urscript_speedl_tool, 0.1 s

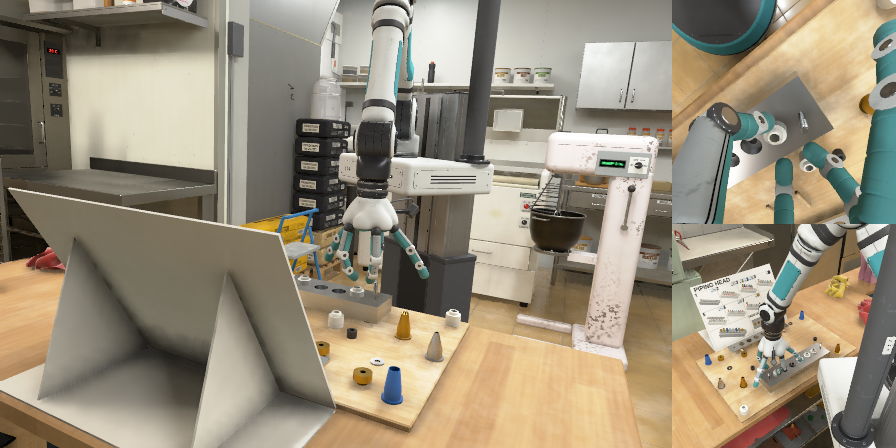R 75 265 881, 0 100 1, -45 1 -90, 39, tips 0 -27 147, 104 -34 137, 16 22 147, -16 22 147, -101 -33 138. Base. Camera 361, 1 19 98, 100 -6 0

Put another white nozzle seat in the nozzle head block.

speedl(in_tool([0.191, -0.051, -0.038, 0.00, 0.00, 0.00]), a=5)
rq_move(192)
set_thumb([0.000, 0.000, 0.000])
set_index([0.000, 0.000, 0.000])
set_middle([0.000, 0.000, 0.000])
set_ring([0.000, 0.000, 0.000])
set_little([-0.020, -0.008, -0.016])
set_base([0.000, 0.000, 0.00])
